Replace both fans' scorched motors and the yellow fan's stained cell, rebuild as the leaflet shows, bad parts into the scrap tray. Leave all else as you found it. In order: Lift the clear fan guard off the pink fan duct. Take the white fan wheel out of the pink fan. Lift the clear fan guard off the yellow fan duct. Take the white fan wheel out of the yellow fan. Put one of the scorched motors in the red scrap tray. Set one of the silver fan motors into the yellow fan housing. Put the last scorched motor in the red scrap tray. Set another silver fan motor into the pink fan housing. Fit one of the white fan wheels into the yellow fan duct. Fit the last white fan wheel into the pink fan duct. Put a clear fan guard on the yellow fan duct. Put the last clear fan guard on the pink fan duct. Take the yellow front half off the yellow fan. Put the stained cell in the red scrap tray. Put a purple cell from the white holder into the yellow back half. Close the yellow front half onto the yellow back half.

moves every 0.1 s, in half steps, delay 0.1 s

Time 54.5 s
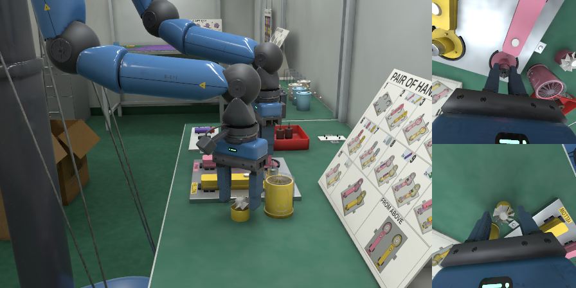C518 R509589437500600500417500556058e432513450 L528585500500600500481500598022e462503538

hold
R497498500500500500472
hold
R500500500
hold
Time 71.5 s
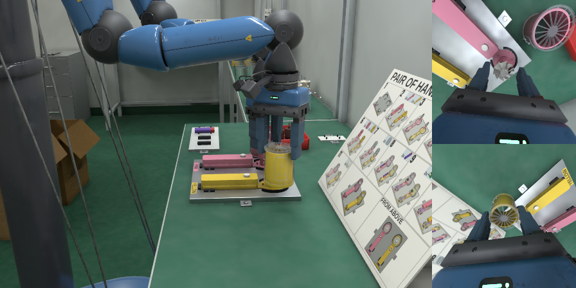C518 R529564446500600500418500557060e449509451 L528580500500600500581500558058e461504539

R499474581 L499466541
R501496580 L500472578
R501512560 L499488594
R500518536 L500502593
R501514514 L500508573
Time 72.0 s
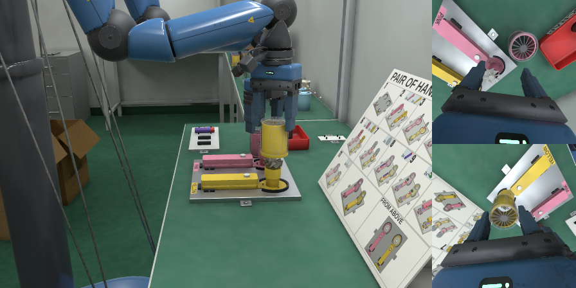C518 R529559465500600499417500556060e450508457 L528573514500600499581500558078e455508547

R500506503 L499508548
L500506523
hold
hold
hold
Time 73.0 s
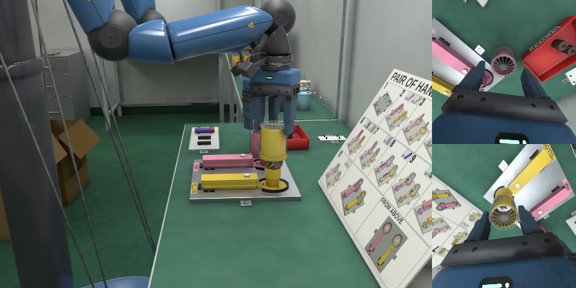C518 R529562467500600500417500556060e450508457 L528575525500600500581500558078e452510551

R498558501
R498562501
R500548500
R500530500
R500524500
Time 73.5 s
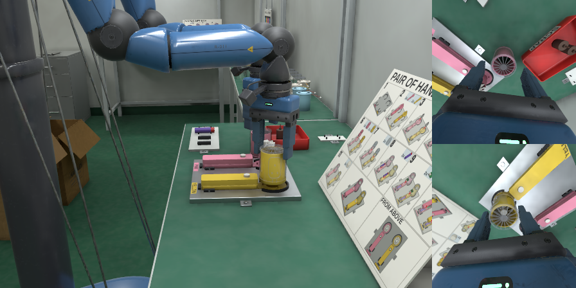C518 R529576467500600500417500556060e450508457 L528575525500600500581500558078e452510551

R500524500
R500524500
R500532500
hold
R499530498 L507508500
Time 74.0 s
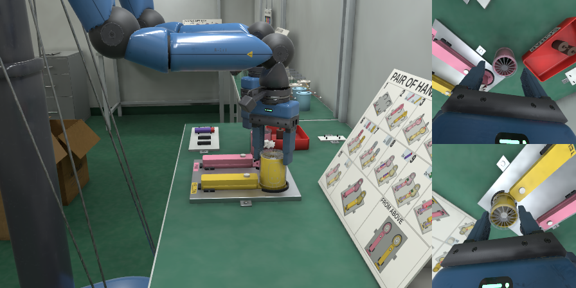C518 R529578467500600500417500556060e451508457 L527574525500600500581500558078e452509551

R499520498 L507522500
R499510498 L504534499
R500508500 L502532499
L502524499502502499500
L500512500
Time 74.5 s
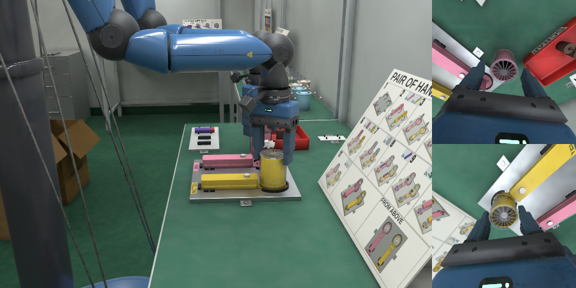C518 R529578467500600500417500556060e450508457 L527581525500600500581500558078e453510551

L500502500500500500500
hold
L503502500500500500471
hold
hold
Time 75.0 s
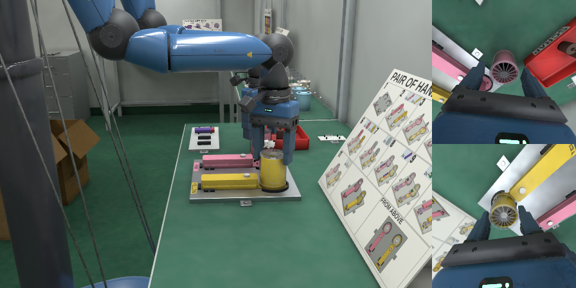C518 R529578467500600500417500556060e450508457 L527582525501600500582499558074e453509551

hold
hold
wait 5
L504502499
hold
hold
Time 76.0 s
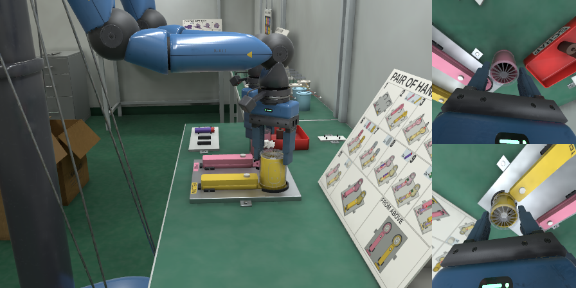C518 R529578467500600500417500556060e450508457 L527582525500600500582500558060e453509551

hold
R503502500
hold
hold
hold
R502500499
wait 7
R500500500500500500518 L503494500
L502482499
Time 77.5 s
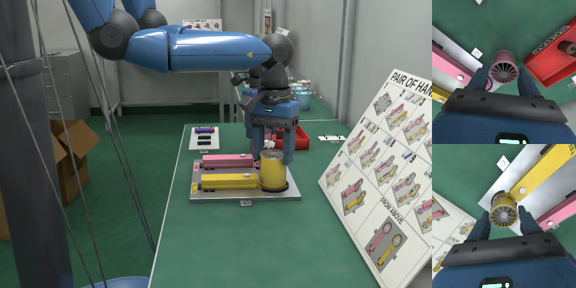C518 R529578467500600500417500556060e450508457 L527582525500600500582500558060e453509551

L500460497
L500440493
L498424481
R500496500 L497420467
R500480500 L499430446
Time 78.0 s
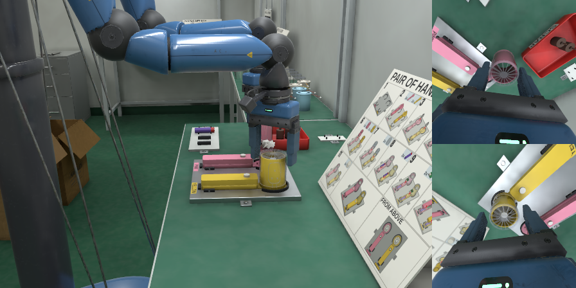C518 R529578467500600500417500556078e450508457 L528569523501600500582499558060e452510550

R495462494 L500450427
R480464465 L501474419
R465474434 L499496420
R464490414 L499512440
R474502404 L499520466
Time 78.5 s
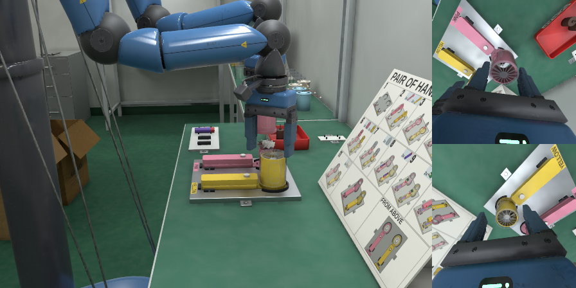C518 R525571460500600500417500556078e445510455 L528558505500600501582499558060e458506542

R487506401 L501514484
R499508403 L500506497
R508506406498500501500
R510506411
R505504431
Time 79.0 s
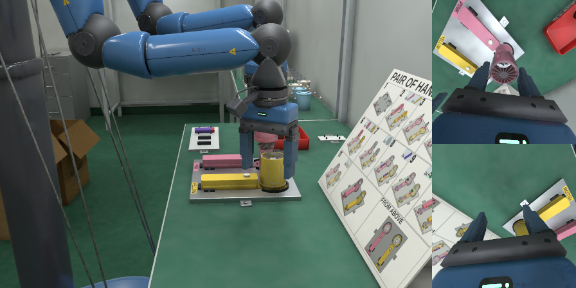C518 R523572433500600501417500556078e444510448 L528561500500600500582499558060e459505540

R499500453
R499498476
hold
hold
hold
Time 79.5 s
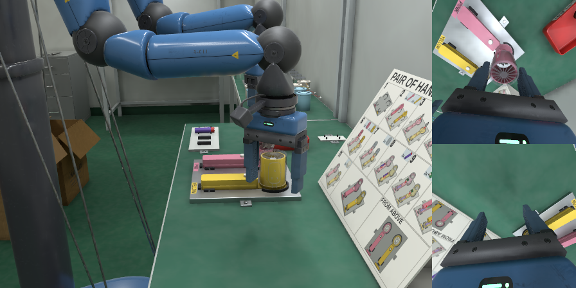C518 R523572421500600500417500556078e447509444 L528561500500600500582499558060e459505540

hold
hold
L499498498
L497498500
hold
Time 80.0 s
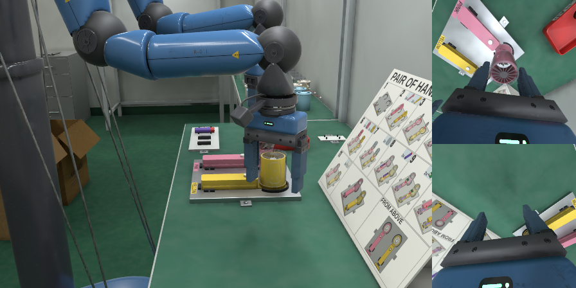C518 R523572422500600500417500556078e447509444 L528561500500600500582499558060e459505540

hold
hold
hold
L501504502
L501524502
L500544500
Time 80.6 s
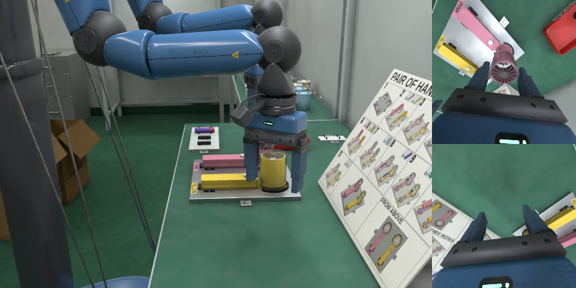C518 R523572422500600500417500556078e447509444 L528562500500600500582499558060e459505540

L500558500
L500560500
L500546500
L500530500
L500524500
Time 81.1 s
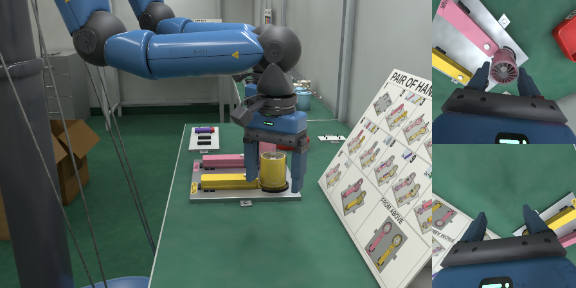C518 R523572422500600500417500556078e447509444 L528576500500600500582500558060e460505540

L500524500
L498524501
L497530502
L497532502
L497530502
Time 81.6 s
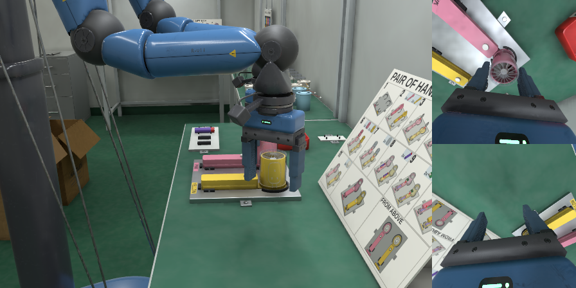C518 R522572422500600500417500556078e447509444 L528578500501600500582499558061e461504539

L497520502
L497510502
L497508502
L497506502
hold
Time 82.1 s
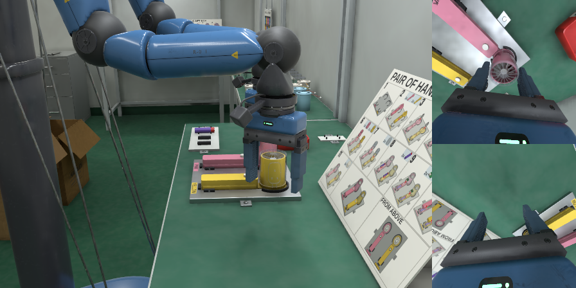C518 R523572422500600500417500556078e447509444 L528578500501600500582499558060e460505540

hold
L500500500500500500500
hold
hold
hold
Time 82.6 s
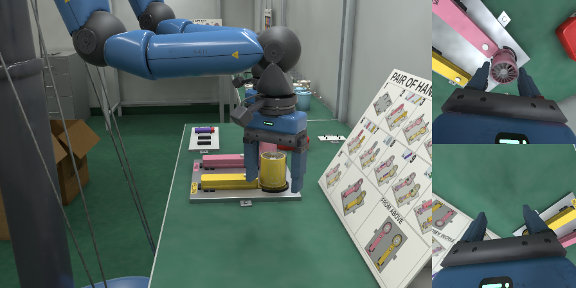C518 R523572422500600500417500556078e447509444 L528578500501600500582499558060e460505540

hold
hold
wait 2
R491504517500514500474 L500500500500500500518
R481508537500530500500
R474510555500536500500
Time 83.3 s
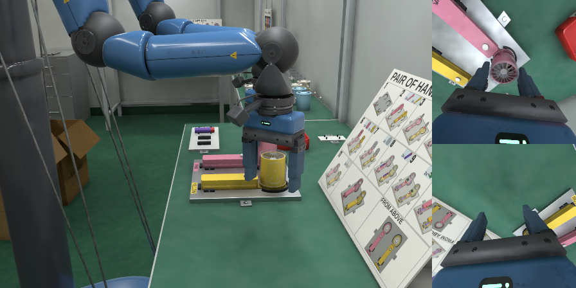C518 R521573426500600500424500565070e444510446 L528578500501600500582499558060e460505540

R470510563500536500500
R468510567500536500500
R467508568500534500500 L500496500
R465508567500534500500 L498478501501500502500
R465508567500536500500 L497462500501500502460
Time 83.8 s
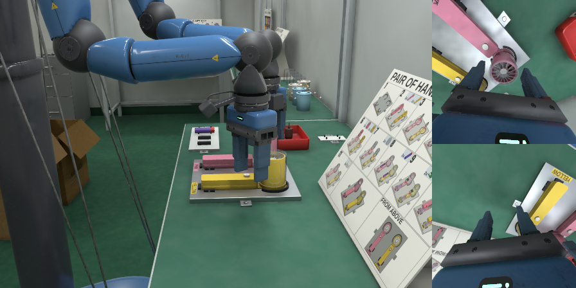C518 R513576444500600499450501587052e433513452 L528576500501600500582499558078e460505540

R467508568502536499500 L499460483492508496460
R468510567503536500500 L502466463486518491460
R467516566501536502500 L502474450481522489460
R469522561500536500500 L503484445480524490460
R475532549500536500500 L503490442478522491460
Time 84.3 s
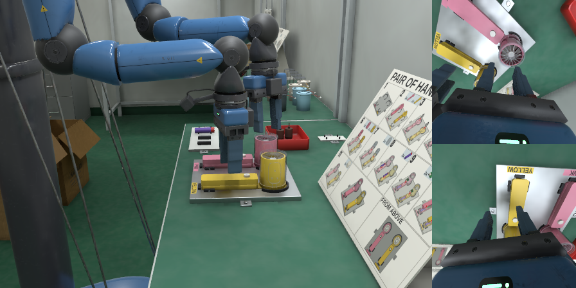C518 R503580462500600499482501598052e424514454 L529568490507599486590500544029e457506540

R484538535502534499500 L504492439478522491500
R491538517503520500500 L504494439478522491500
R496532505501506502500 L502496440477522493500
R502522499 L501500442477522493500
R502512499500500500472 L502504443478522494500
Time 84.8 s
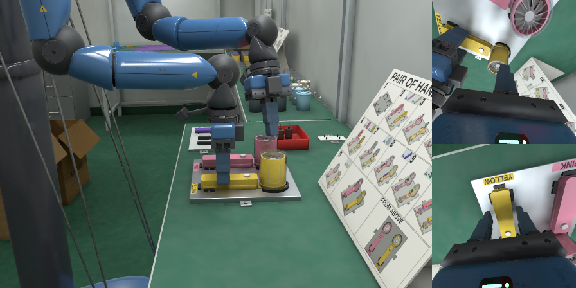C518 R501588467500600500499500600052e424514454 L529567475509594467596500526000e457505539

R500506500 L500510450478522497500
L498516458478522497500
L497528477486514498500
L500534493
L500528500
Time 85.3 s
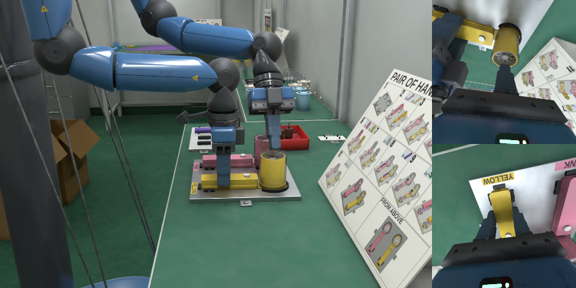C518 R501590467500600500499500600035e424514454 L529572464505587450600500510000e461503536

L500524503
hold
hold
R499496498
R499494498 L498524501
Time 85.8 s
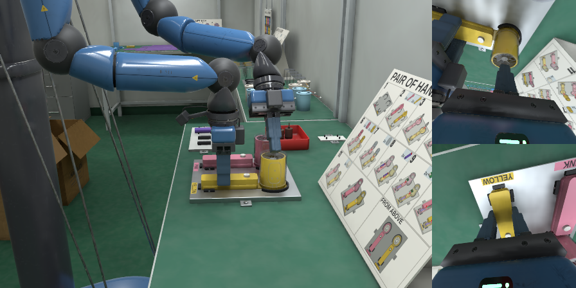C518 R501590467500600500499500600034e425514454 L529572464505586449600500510000e462503536

R499490498
R499486498
R499478498
R496478495
R493478480
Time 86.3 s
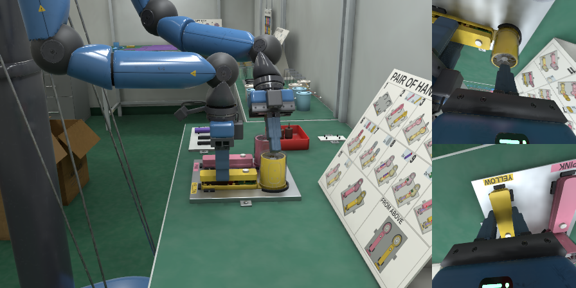C518 R501586467500600500499500600034e424514454 L529572464505586449600500510000e462502536

R487478460
R486492433
R488512409 L498524501
R503528402
R518540408
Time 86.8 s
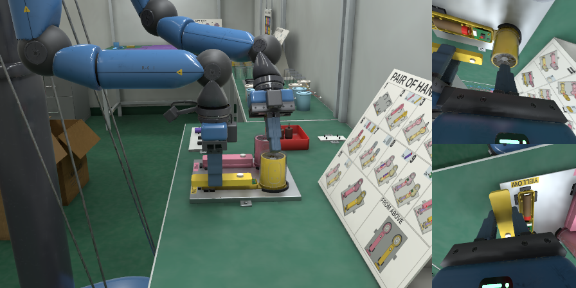C518 R497584450500600501499499600034e418515453 L529572464505586449600500510000e462503536

R527548429
R526548455
R517534477
R508520491
R504510499
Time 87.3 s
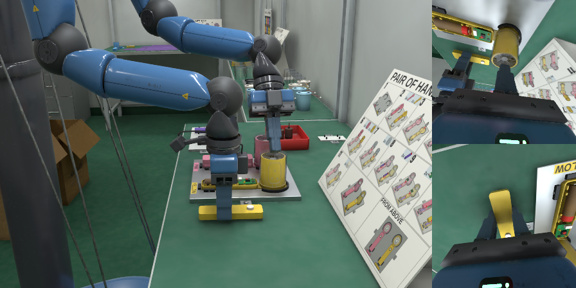C518 R501595437500600500499500600034e426514451 L529572464505586449600500510000e462503536

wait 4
R503504498
R505506496
R506506495
hold
hold
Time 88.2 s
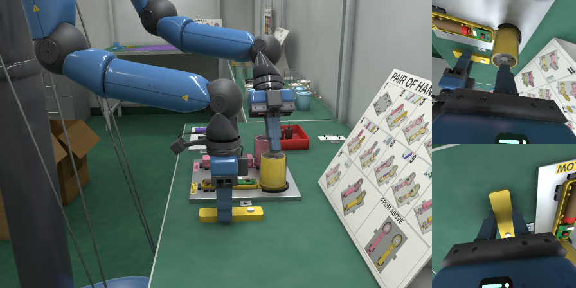C518 R501595437500600500499500600034e427514451 L529572464505586449600500510000e462502536

R503504498
hold
hold
hold
R503502498
hold
R504502499
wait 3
R503502498500500500517 L498500501
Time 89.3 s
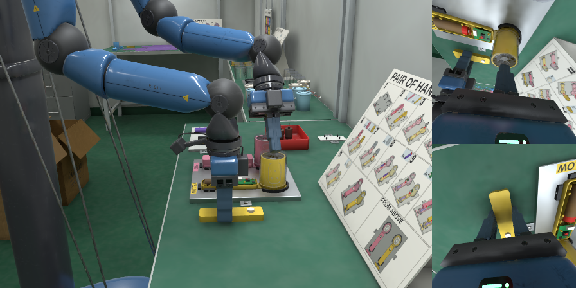C518 R501595437500600500498500600034e427514451 L529572464505586449600500510000e462503536

L498478501503498500530
L493470500506484501500
R500502500 L481478502511470501500
L470492503512466503500
R498496501 L468500504512466503500
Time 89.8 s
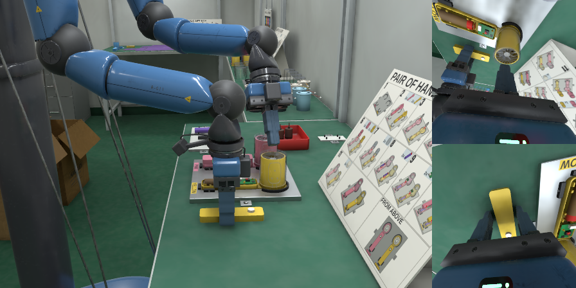C518 R502596436500600500499500600051e427514451 L528568464510589455598500521000e457505537

R500484500 L468506504511464504500
R502466496 L471508502511464504500
R502444483 L470512503512466506500
R504428466 L470512503510466507500
R506430448 L468512504510464507500
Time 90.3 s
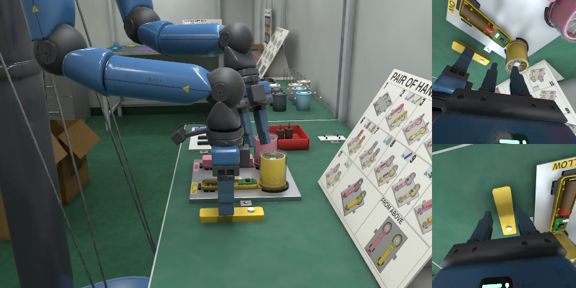C518 R502588435500600500498500600051e425514451 L519569465519593470585500552030e450508537

R505442438 L468512504509464508500
R504456449 L468514501509466508500
R504468466 L470516503509466508500
R504484482 L471516502507464510500
R501496494500500500500 L470518503507464512500
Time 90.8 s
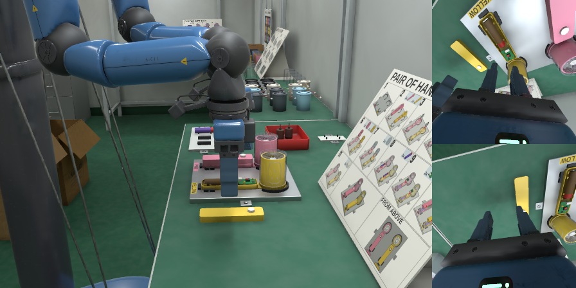C518 R503573422500600500498500600051e428514449 L511573466519597485563500577030e447508535

L470520503507466512500
L470522503506466511500
L474522502506466511500
L477524503504466512500
L480528500503464513500
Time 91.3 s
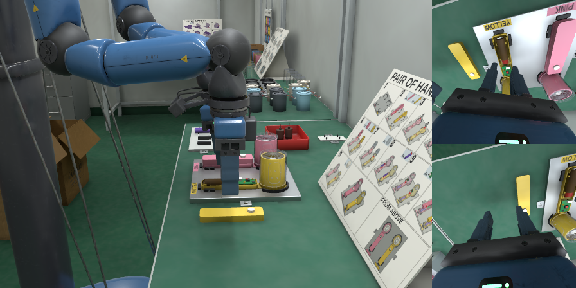C518 R504573421500600500498500600051e429514449 L503579467512599496534500594030e447507531

L483530501501464512500
L487526500501466512500
L491524502501468512500
L497524500500480507500
L498526501
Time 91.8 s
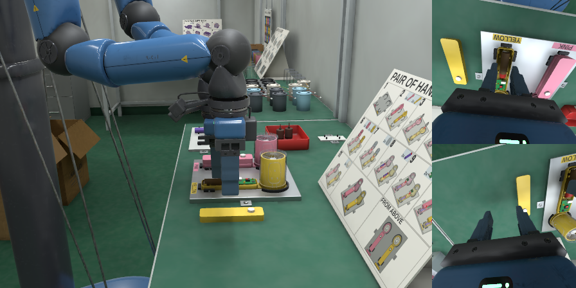C518 R504573421500600500498500600051e429514449 L498586467501600500501500600030e451504527

L500518500
L500510500
L500504500
hold
hold
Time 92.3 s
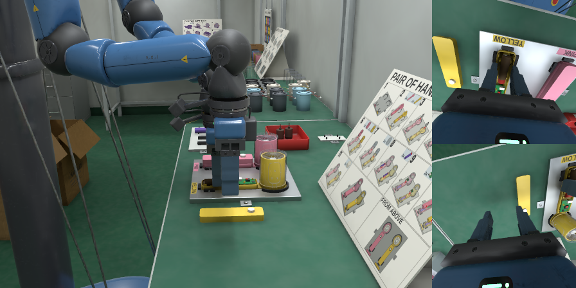C518 R504573421500600500498500600051e429514449 L498591467500600500499500600030e452503525

L500500500500500500478
hold
hold
hold
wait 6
R497498502
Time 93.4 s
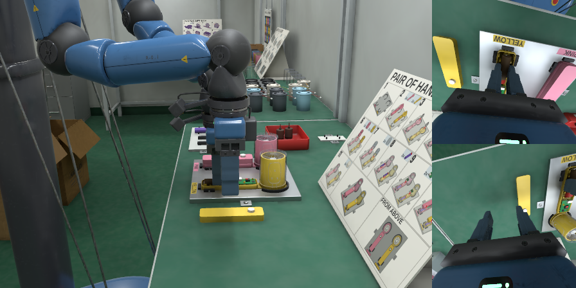C518 R504573421500600500498500600051e429514449 L498591467500600500499500600017e452503525

R497496502
hold
hold
L498482501
L500464507
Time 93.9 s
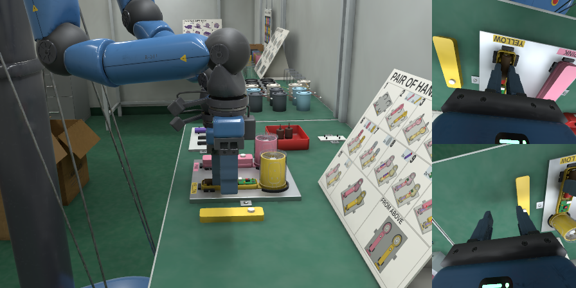C518 R503573422500600500498500600051e428514449 L498590467500600500499500600017e452503525

L502462539
L507468575
L514480597
L523488603
L534494600
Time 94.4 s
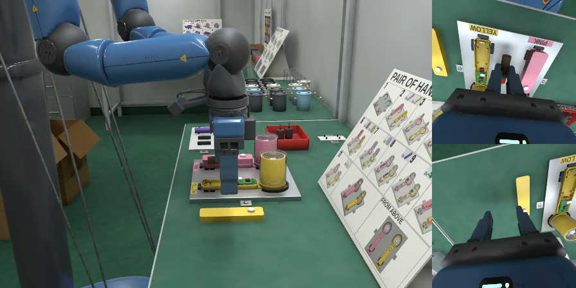C518 R503572422500600500498500600051e428514449 L501582484500600500499500600017e446509538

L543496596
L550498592
L557500587
L563500583
L569500581
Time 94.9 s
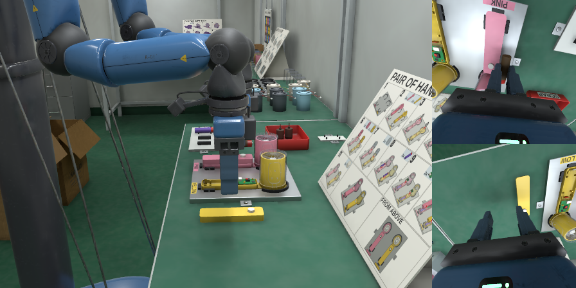C518 R503573421500600500498500600051e428514449 L516581511500600500499500600017e446511549

L572502578
L576502576
L577500572
L578502569
L574502567
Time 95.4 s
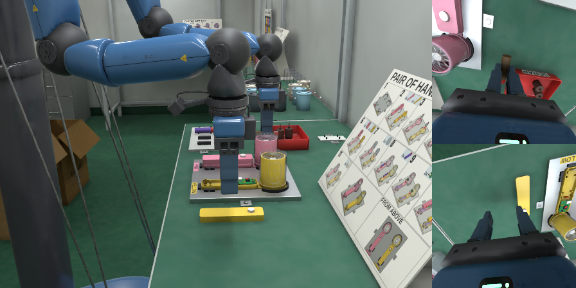C518 R503573422500600500498500600051e428514449 L536582532500600500499500600017e461507551

L567502565
L550502552
L531502537
L513500517
L502498506
